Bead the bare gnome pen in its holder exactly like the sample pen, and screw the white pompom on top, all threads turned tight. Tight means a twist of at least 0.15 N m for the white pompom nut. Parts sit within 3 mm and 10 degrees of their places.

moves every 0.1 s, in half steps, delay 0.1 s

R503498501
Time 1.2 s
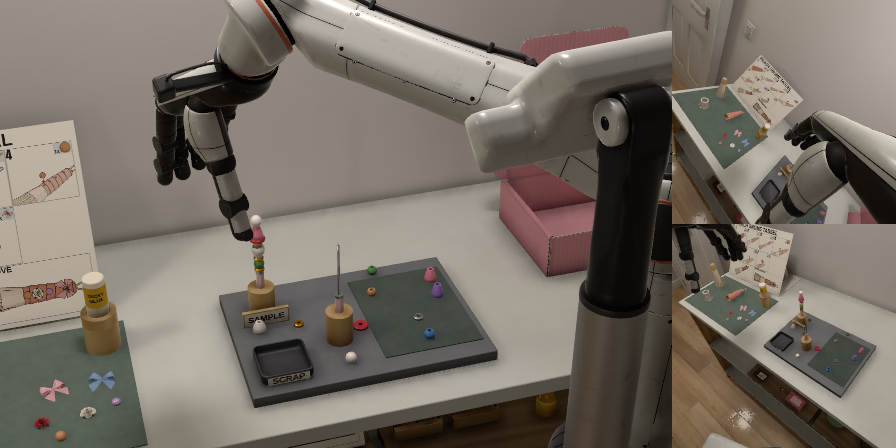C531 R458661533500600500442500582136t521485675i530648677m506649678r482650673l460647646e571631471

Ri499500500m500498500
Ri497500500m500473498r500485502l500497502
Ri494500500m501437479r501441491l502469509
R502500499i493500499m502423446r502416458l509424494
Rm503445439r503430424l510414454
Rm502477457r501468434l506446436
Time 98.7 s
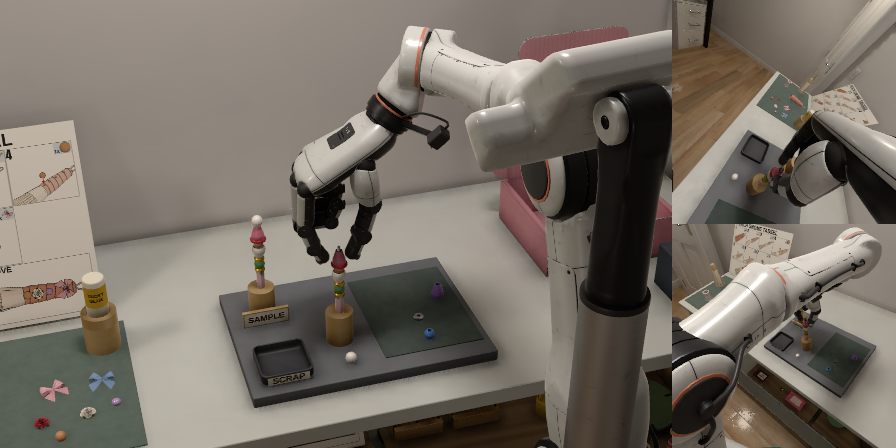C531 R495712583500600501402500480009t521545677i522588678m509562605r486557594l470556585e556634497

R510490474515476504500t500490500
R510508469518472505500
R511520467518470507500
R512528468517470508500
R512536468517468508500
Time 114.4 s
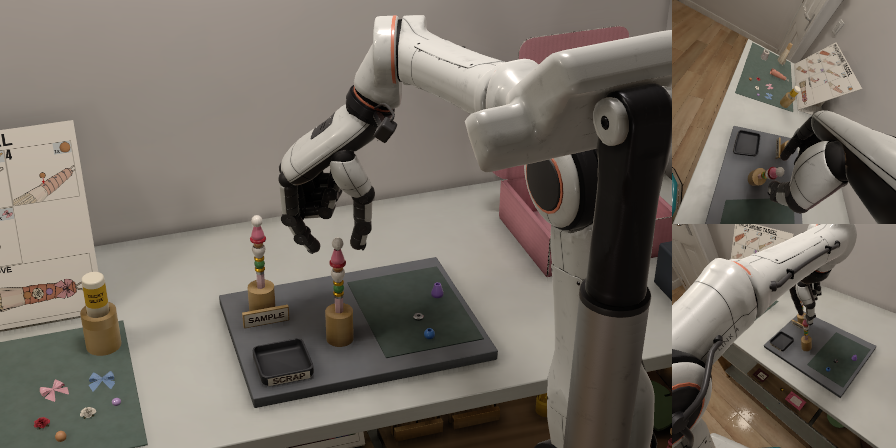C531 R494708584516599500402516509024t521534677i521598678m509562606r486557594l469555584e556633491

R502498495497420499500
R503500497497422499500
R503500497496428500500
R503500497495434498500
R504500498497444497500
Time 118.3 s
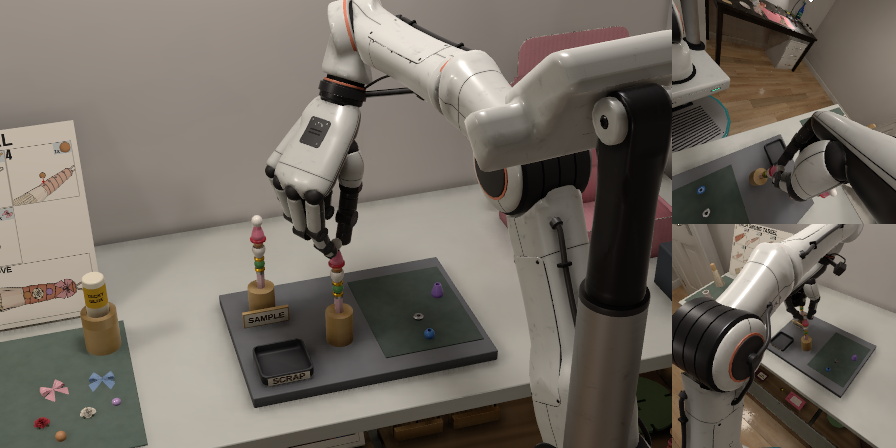C531 R494708583511599511434516427000t521552677i522582678m509562598r487557587l470557578e547640510

R498498501503572501500
R499498503503578501500m500500496r500501496l500501497
R501498502503582503500m500500496
R501498502505582502500
R501498502505578502500m500501497r500502498l500501499
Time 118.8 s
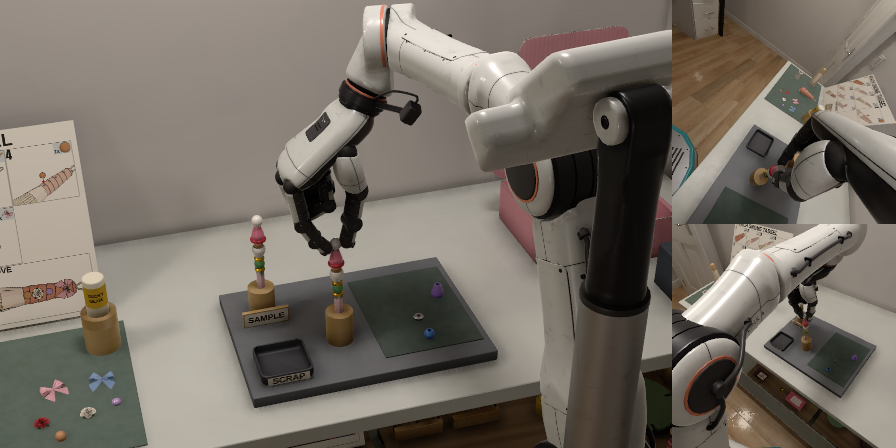C531 R494708584517599501402516486000t521552677i523582678m510562592r486558581l469559573e554635498

R501498502505574502500
R503498503504570500500
R503498501504568500500m500501500r499502499
R503498501504564500500
R503498501504560500500
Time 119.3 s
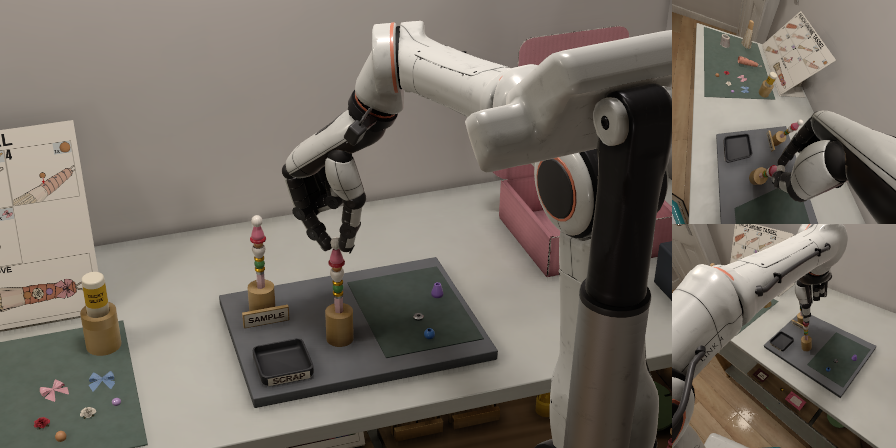C531 R494708584514599490417517553000t521552676i522582678m510563589r486560580l469560572e559632484

R503498503504558498500
R503498501504560498500
R504498500504560498500
R504498500502562499500
R504498500502566499500
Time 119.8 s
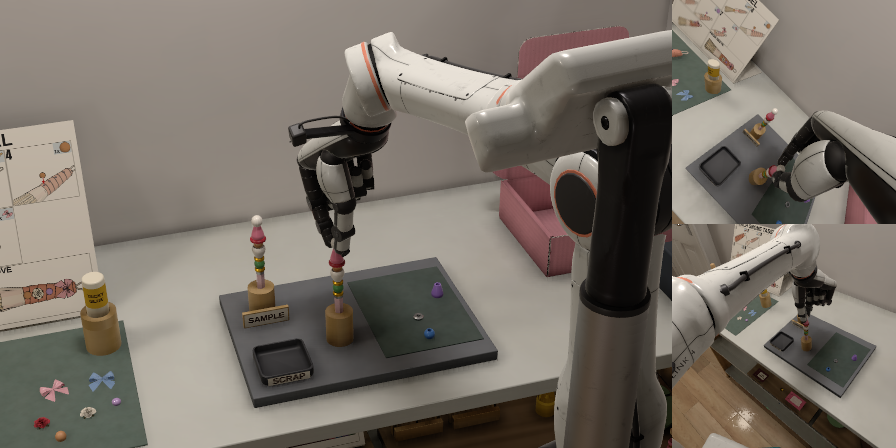C531 R494708584506599485460516590000t521552676i522583678m510564589r485561579l469560572e561631477

R504498500501570497500
R504498500501578497500
R504498500500584496500
R504498498500590496500
R504498498500590496500
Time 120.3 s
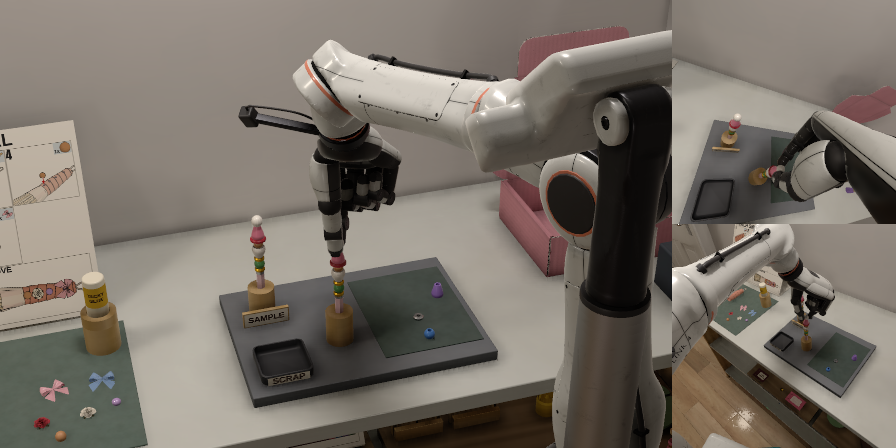C531 R495708584494599485529516594000t521552676i522583678m510564589r485561579l469560572e558631480

R505498498498590496500
R505498496499592498500
R503498497499592498500
R503498497497592497500
R502500495497592497500
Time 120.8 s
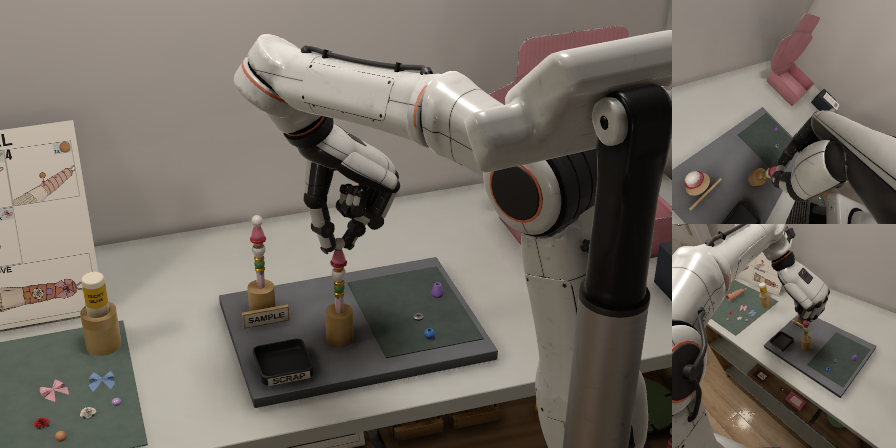C531 R495708584484599495591516538000t521552676i522583678m510564589r485561579l469560572e546635493

R500500496497590499500
R500500496497590499500
R500500496497592499500
R499500494498592501500
R500500496498590501500
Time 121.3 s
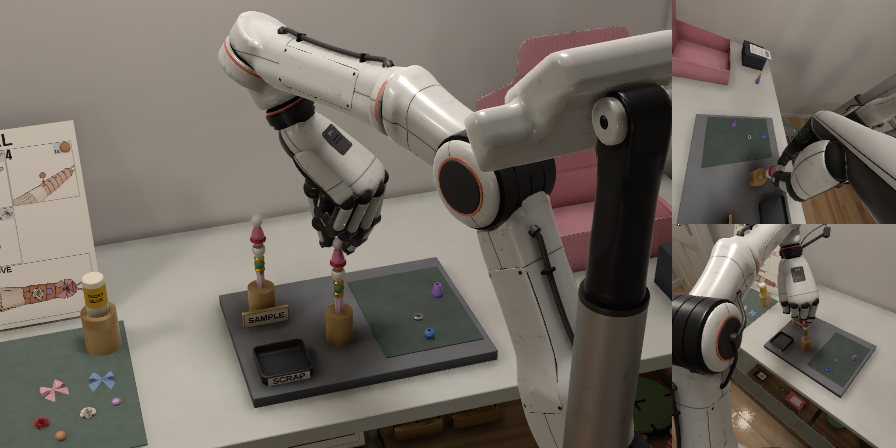C531 R495708583486599508587516454000t521552676i522583678m510564589r485561579l469560572e536642508

R498500496498588501500
R498500496498584501500
R498498496499574503500
R499498498499564503500
R499498498501552502500
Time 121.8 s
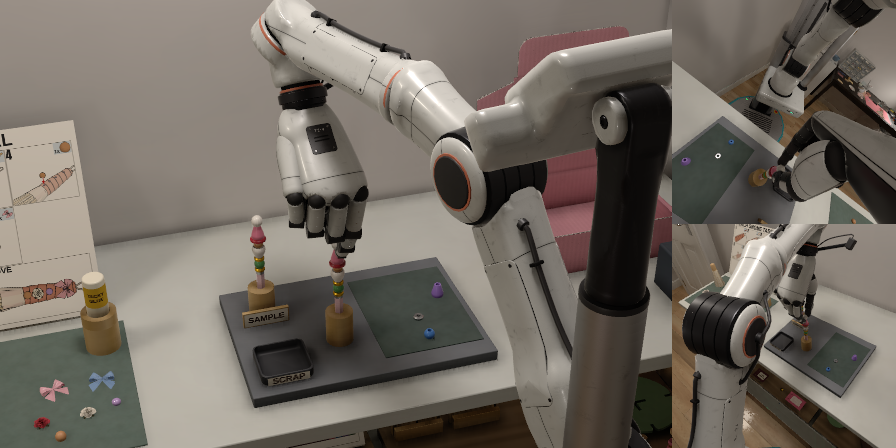C531 R495708583497599515527515405000t521552676i522583678m510564589r485561579l469560572e537646516

R499500498501540502500
R501498497502522504500
hold
hold
hold
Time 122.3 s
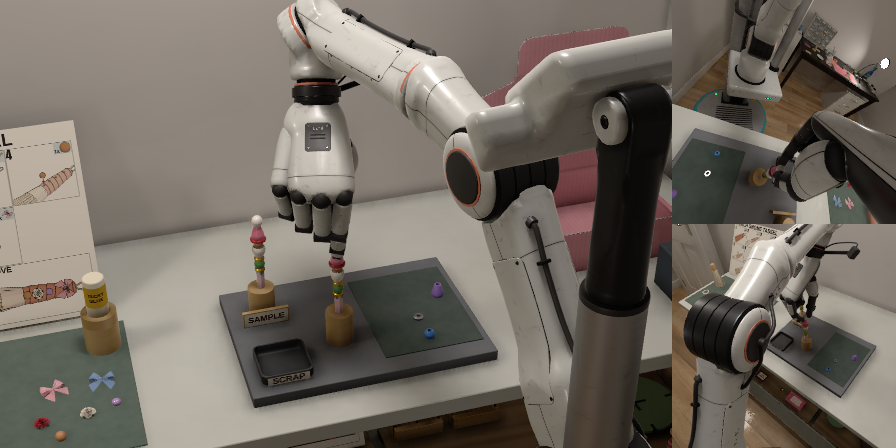C531 R494708583501599516497516401000t521552676i522583678m510564589r485561579l469560572e540645516

Rt501508498i501492498
Rt500501500i500499500
Rt500499500i500501500
Rt500499500i500501500
Rt500498499i500502499
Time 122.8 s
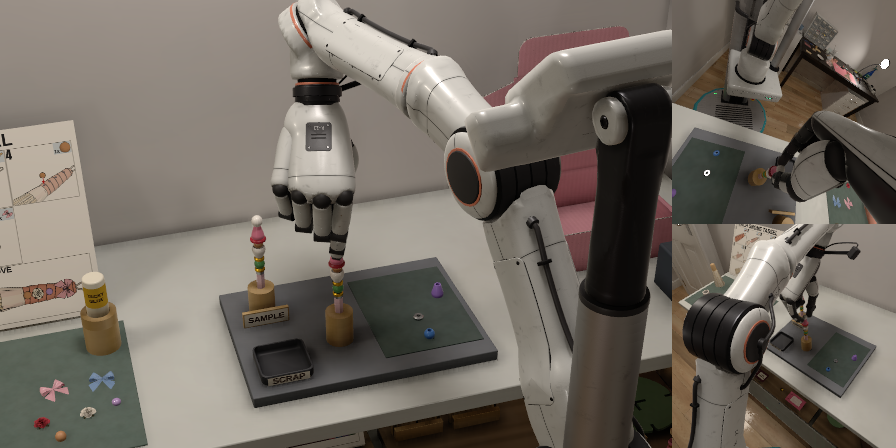C531 R494708583500599516497516401003t521550677i522584678m510564589r485561579l469560572e540645516

hold
hold
Rt501498500m500500503r500499502l500499502
R502500499500494500500t500492501i499506501m500497506r500498506l501497504
R504500498500478500500t500487501i499512501m499498511r501495507l501497508
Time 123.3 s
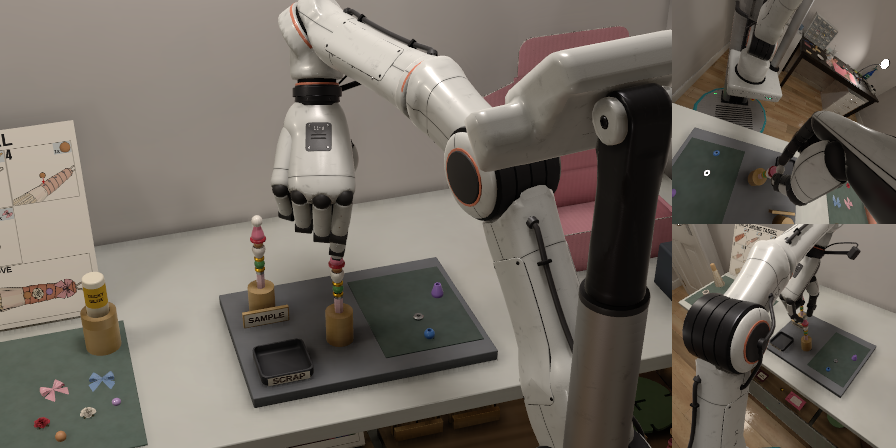C531 R494708583500599516497516401006t521548676i522586677m510564591r486560581l468559573e540645516

R504498498498460501500t500488500m499500507r500498508l501499504
R504496498500446500500m499500504l500500502
R504498500499434498500m500500503r500501505l500500502
R504498500499422498500t500499500i500501500m500500503r500500503
R505500502499416498500m500500503r500500503l501500502
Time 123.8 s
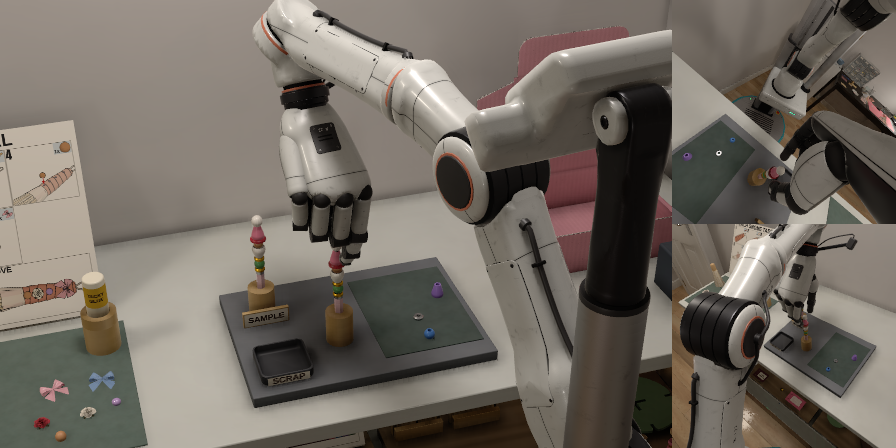C531 R495708583492599514543516411024t521535676i522598678m509562601r486558591l469557580e537646515

R504500500501410497500m500500503r500500502l501500502
R505500502501408497500m500500503r500500502l501500502
R505498502499410498500l500500502
R503496503499410498500l500499502
R502496504502408499500
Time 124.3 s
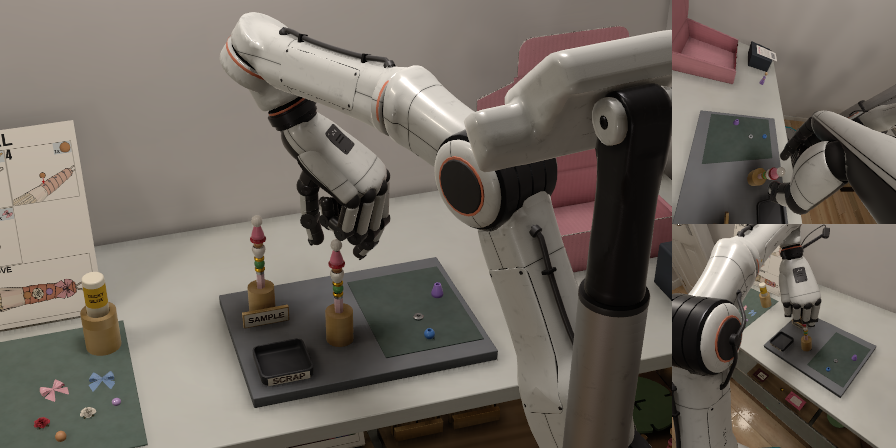C531 R495708583484599503596516475025t521534676i522599678m509562605r486557594l469556583e537641506

R502496504503408501500l501499501
R501496502503408501500
R501496502503408501500
R499496503503410501500
R499496503503410501500
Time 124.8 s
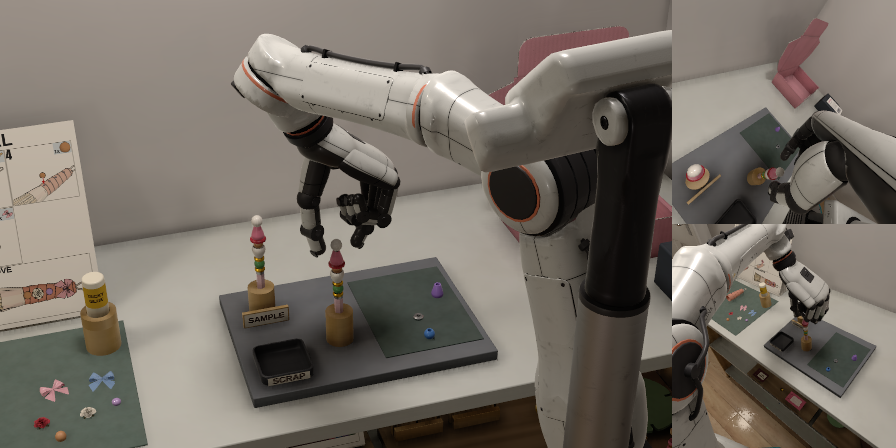C531 R495708584488599489579516559025t521534676i522599678m509562605r486557594l470555585e547634492

R498498501501410502500
R497498499502412504500
R497496499502412505500
R498496501502416505500
R498496501503424503500
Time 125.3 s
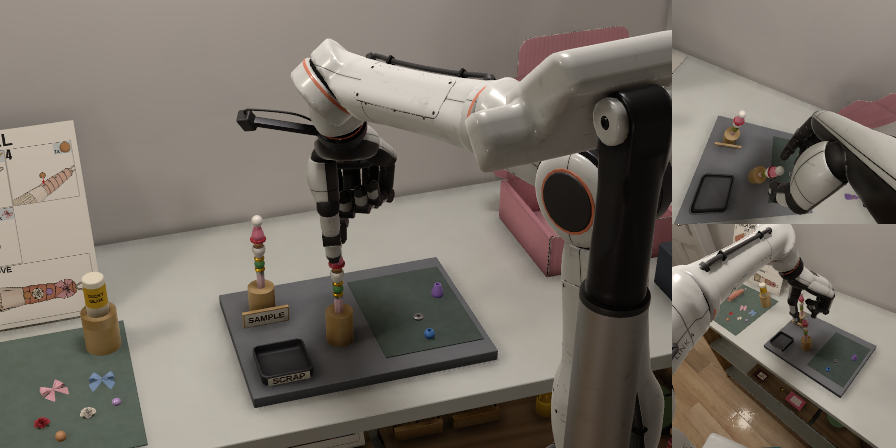C531 R495708584500599483507517598025t521534676i522599678m509562605r486557594l470555585e558631480

R497496499503430503500
R499496498502436504500
R500498500500440504500
R499498498500440504500
R499498498500440504500
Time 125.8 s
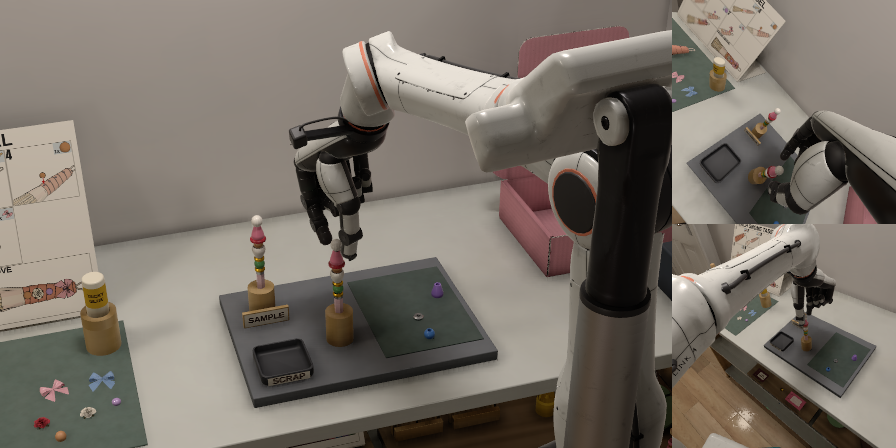C531 R494708584510599487446517582025t521534676i522599678m509562605r486557594l470555585e561631478

R499498498499440503500
R499498498499440503500
R501496497499438503500
R500498496499434503500
R500498496496430502500
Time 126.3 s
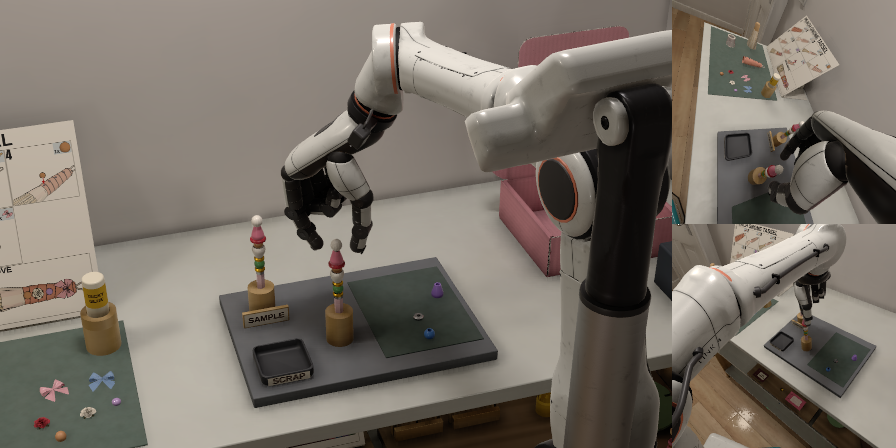C531 R494708584515599495409516537025t521534676i522599678m509562605r486557594l470555585e559632484

R500498496496426502500
R501500497496424502500
R500500496496422502500
R500498496496420500500
R503498497497422499500
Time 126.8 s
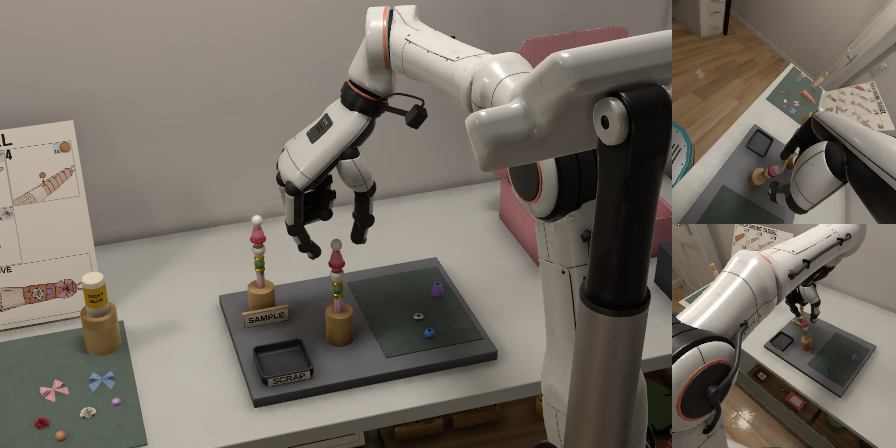C531 R494708583514599507407515467025t521534676i522599678m509562605r486557594l470555585e554635498

R503500497497428499500
R503500497497438497500
R503498497497452497500
R501498497497466497500
R501498497497482497500
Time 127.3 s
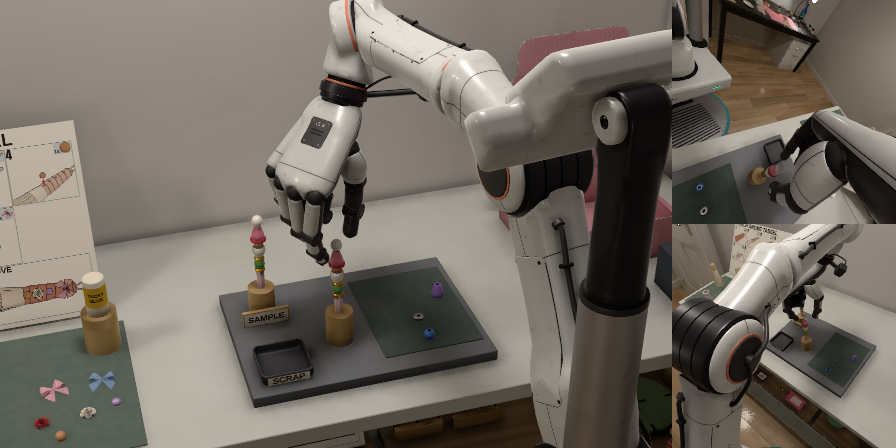C531 R494708583508599514441516421025t521534676i522599678m509562605r486557594l470555585e547640510

hold
hold
hold
R501500497
R502502495t500502500i499497500
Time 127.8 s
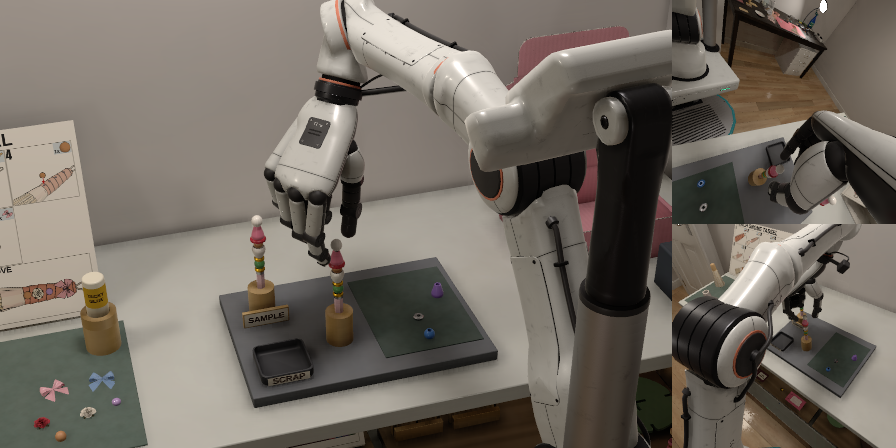C531 R494708583509599513445516418025t521534676i522599678m509562605r486557594l470555585e546641512

Rt500504500i499494500
Rt500504500i500494500
R501498497t500504500i500493499
Rt500503500i500493499
Rt500503500i500494500
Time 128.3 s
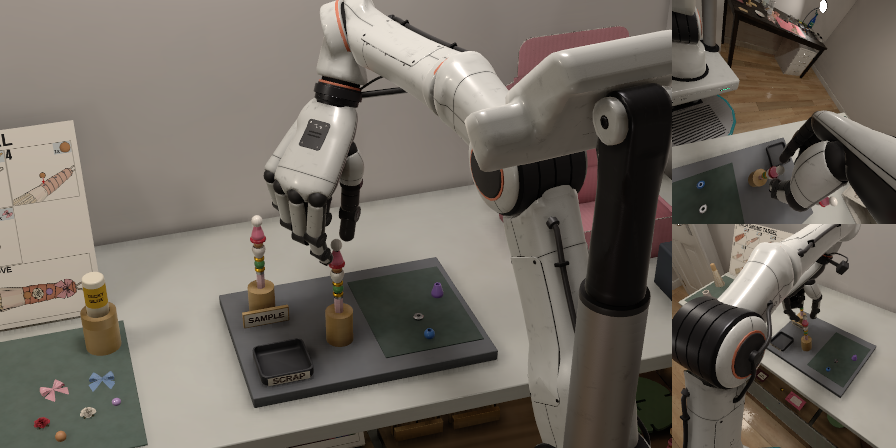C531 R494709583509599513445516418016t521539676i522591678m509562605r486557594l470555585e546641511

Rt500504500
Rt500504500i501496500
Rt500504500i501495500
Rt500504500i501495500
Rt500504500i500495500
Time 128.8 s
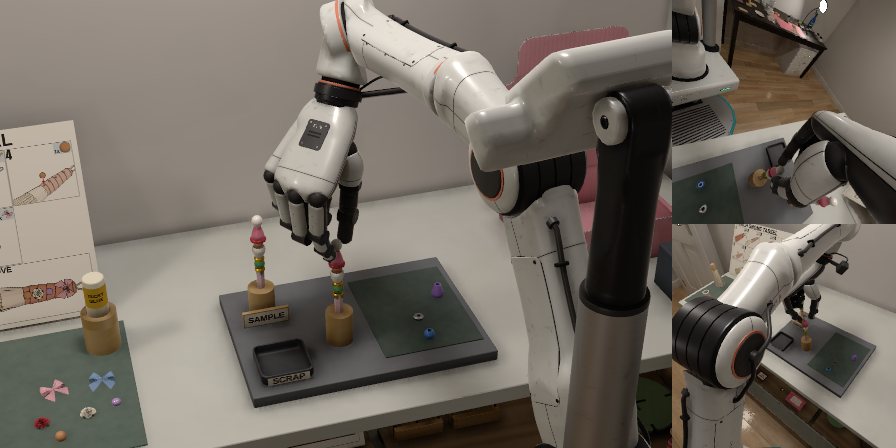C531 R494709583509599513445516418007t522544676i523584678m509562605r486557594l470555585e546641511

Rt500504500i500495500
Rt499504500i500495500
Rt500503499i501496499
Rt501509497i502492496m500500497r500500496l500501497
Rt502514495i503487494m500500495l501500496
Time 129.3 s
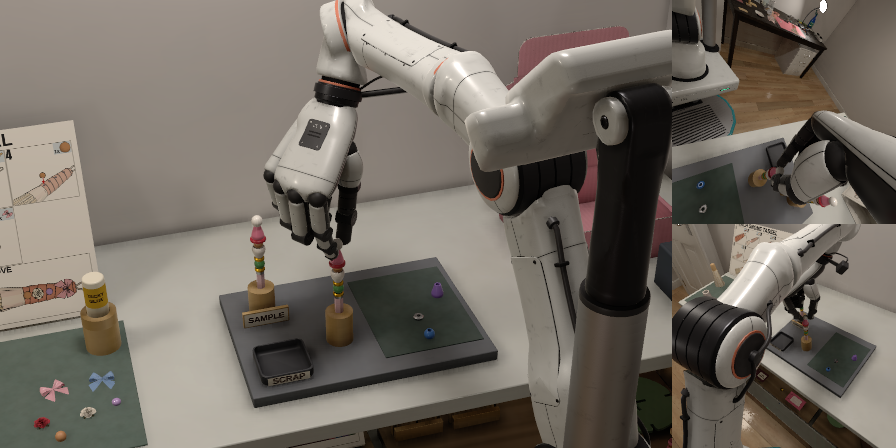C531 R494708583509599513445516418003t521547677i523580679m509562605r486557594l470555584e546641511

R502498499500504500500t502515496i502487495r500500496l501501496
R502498499500518500500m500500495r500500496l501501496
R502498499501534502500m500500496r500500496
R500498500501552502500i502486495m500500496r500500496l500501497
R499498503503566501500m500500496r500501496l500501497
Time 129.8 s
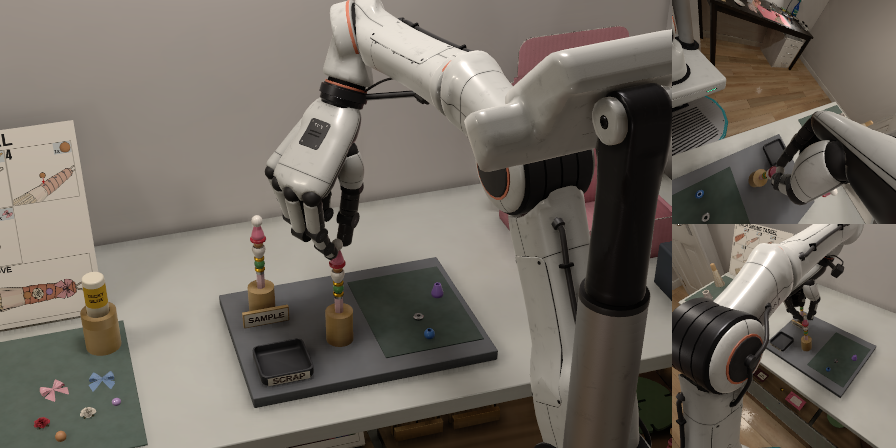C531 R494709583511599511431515429001t521549676i523580678m509562597r486557587l470557578e548640510

R500498504503576501500
R502496504503580501500m500500496r499501496l500501497
R502496504503580503500m500500496r499501496l500501497
R503498501505580502500
R503498501505576502500m500501497r500502498l500501498
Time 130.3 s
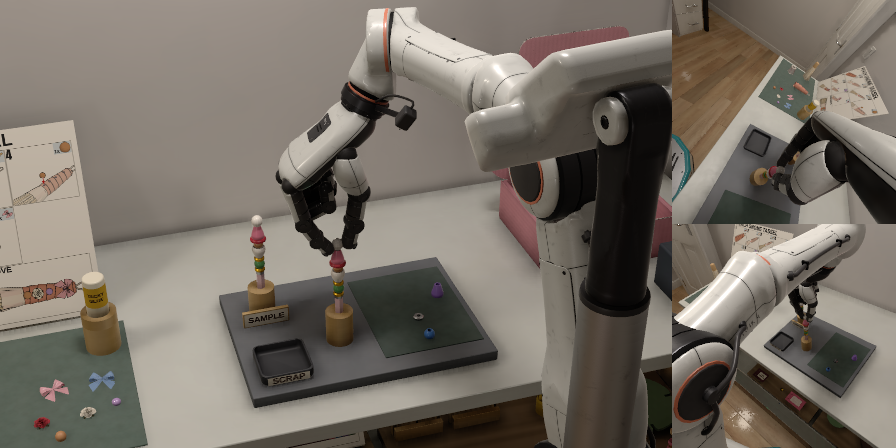C531 R494709584517599500402517494001t521549676i523579678m509562592r486559581l469559573e554635498

R503496501505574502500
R503498501504570500500
R503498501504566500500
R503498501504564500500
R503498501504562500500
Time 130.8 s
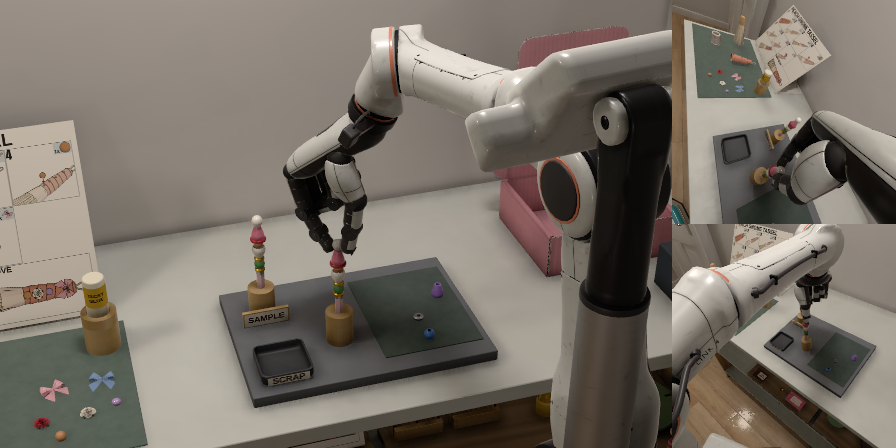C531 R494709584513599490420517558001t521549676i523579678m509564589r486560580l469560572e559632484

R504496500504560500500
R504496500502558499500
R503498501502558499500
R503498501502562499500t504513496r499501499
R504498498501566497500
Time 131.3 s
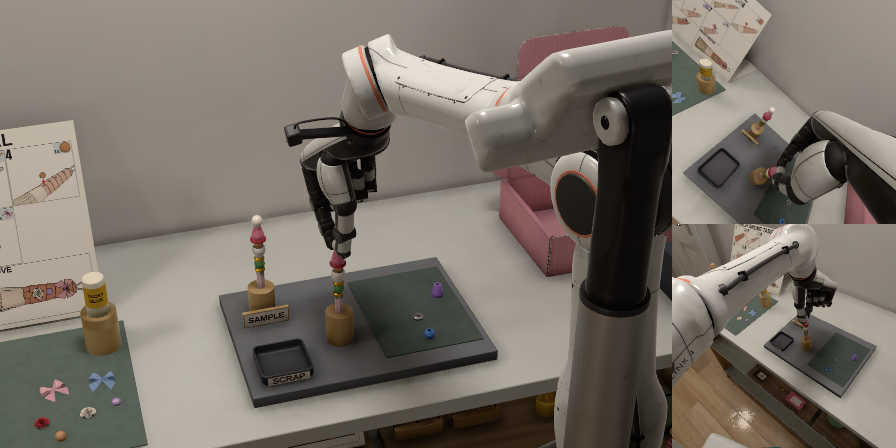C531 R495709584505599485465516592001t521549676i523579678m509564589r486560580l469560572e561631477

R504498498501570497500
R504498500501578497500
R506496499500584496500
R505498498500590496500
R503498497500592496500
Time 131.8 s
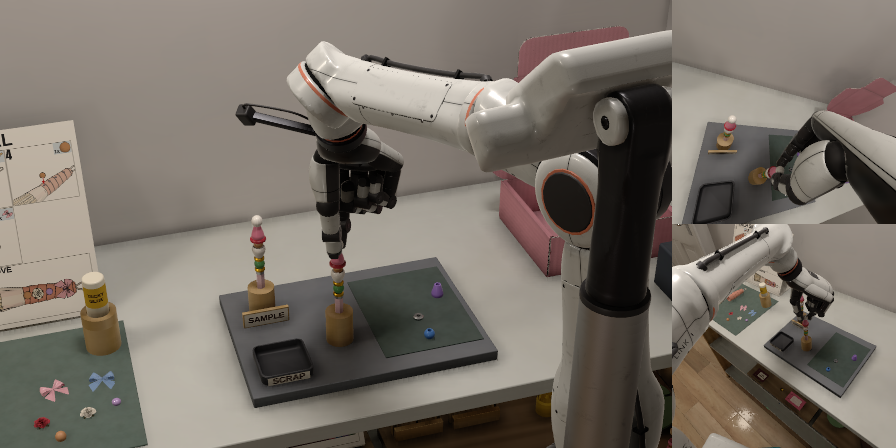C531 R495709584493599485537516592002t522549676i523579678m509564589r485561579l469560572e558631480

R503498497498592496500
R503498497498590496500
R503498497498590496500
R502498495497590499500
R502498495497590499500
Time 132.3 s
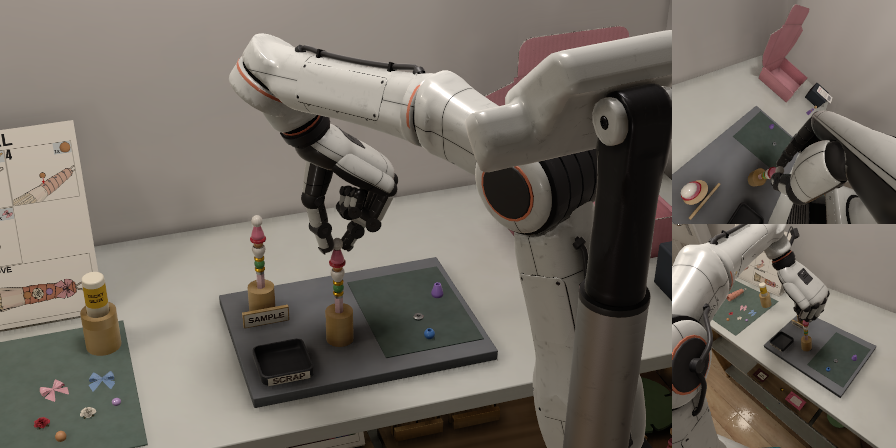C531 R496709584485599496594516529002t522549676i523579678m509564589r485561579l469560572e546635493

R500498496497590499500
R500498496497590499500
R499498494497592499500
R498500495498590501500
R498500496498592501500
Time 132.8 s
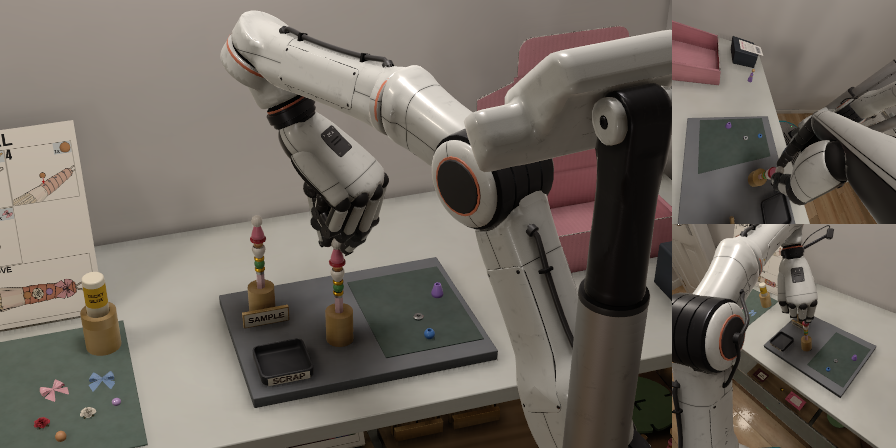C531 R495709583487599509583516447001t522549676i523579678m509564589r485561579l469560572e537642508

R498498496498590501500
R498498496499586503500
R498498496499576503500
R499498498499564503500
R500498500501550502500
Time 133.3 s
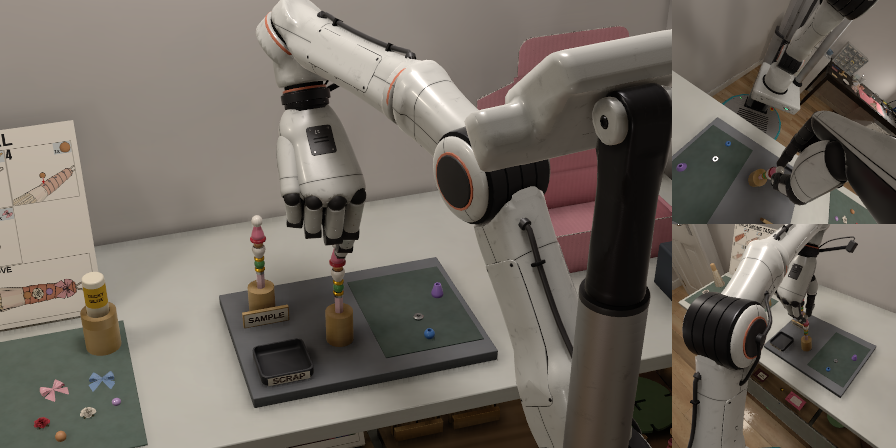C531 R495709583498599515520515403002t522549676i523579678m509564589r485561579l469560572e538646516

R499498498501538502500
R501498497501522502500
hold
R502498499
hold
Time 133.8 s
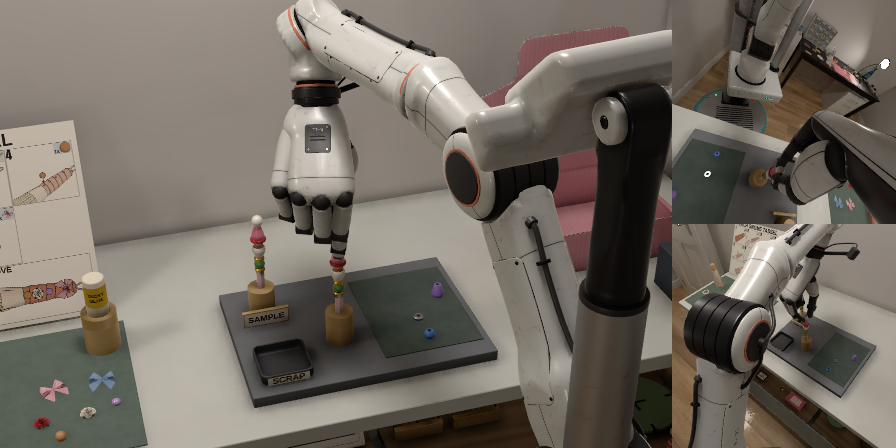C531 R495709583501599515497515401002t522549676i523579678m509564589r485561579l469560572e540645516

R502498499501500502500
hold
Rt501507498i501493498
Rt500501500i500499500
Rt500499500i500501500
Rt500498500i500501500
Rt501498500i500502500
hold
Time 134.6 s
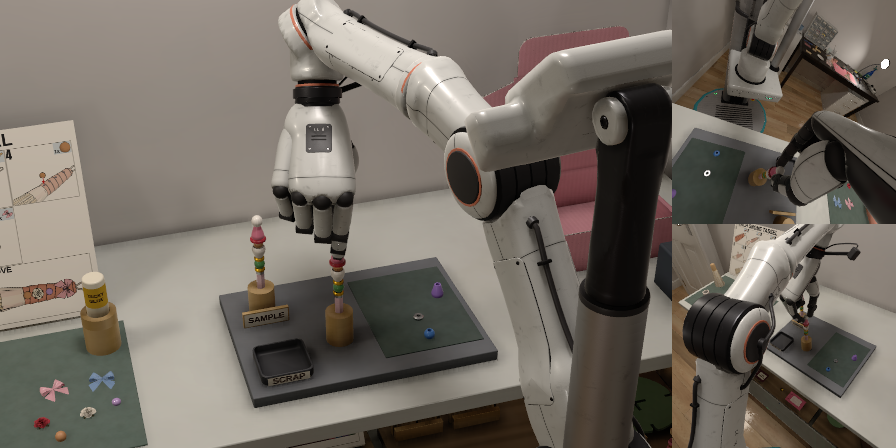C531 R495709583500599516497516401005t521546676i523581678m509564589r485561579l469560572e540645516

hold
Rt500501500
R502498499500492500500t500497500i499507500m500499507r500500504l501498505
R504498498500476500500t499491500i498513500m500499506r501498505l500498504
R504498498498458501500t499489500i498515500m500499511r501497510l500497508
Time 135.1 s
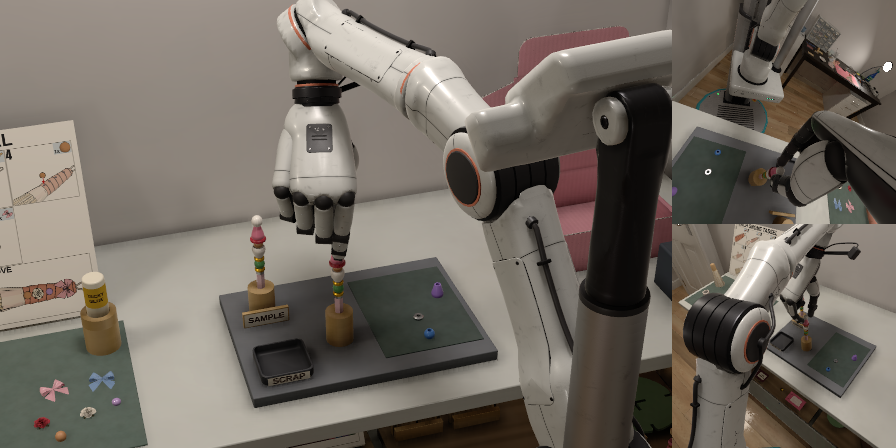C531 R495709583500599516502516401008t522544676i523586678m509563593r485560582l469558574e540645516

R504498498500444500500i499510500m499501506r501499506l500499504
R504500500500432500500m499502505r499500505
R504498500499418498500m500500503r499500503l501500502
R505498502499412498500m500500503
R504498500499410498500r500500503l501500502
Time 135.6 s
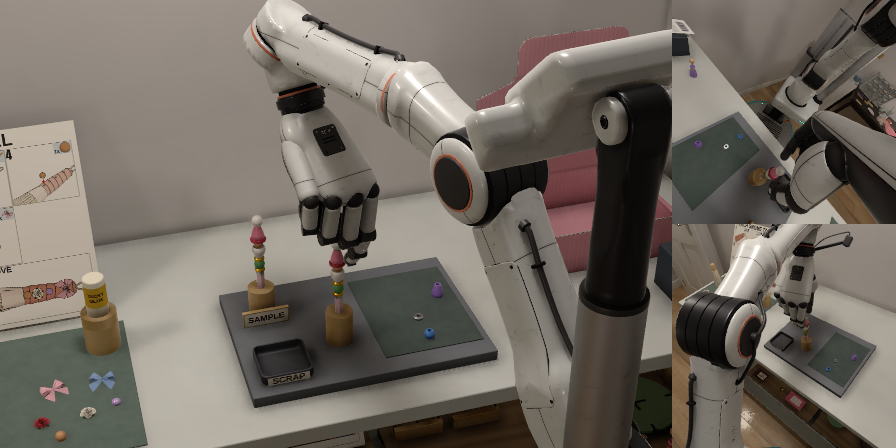C531 R495708583489599512560516422025t521535676i522599678m509563602r486558591l469557581e537645514

R504500500501408497500m500500502r500500502l500500502
R503498503501408497500m500499502r500499502l500500502
R503496503502410499500
R503496503502410499500l501499501
R502496504502410499500l501499501
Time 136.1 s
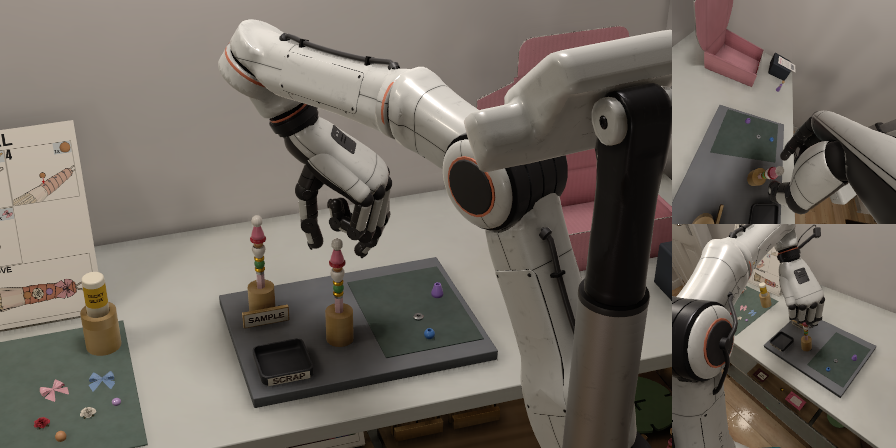C531 R495709583484599500599516496025t521534676i522599678m509562605r486557594l469556583e539639503

R499498503500408500500l501499501
R499498503501410502500
R499496503503410503500
R498496501503408503500
R498496501503410503500
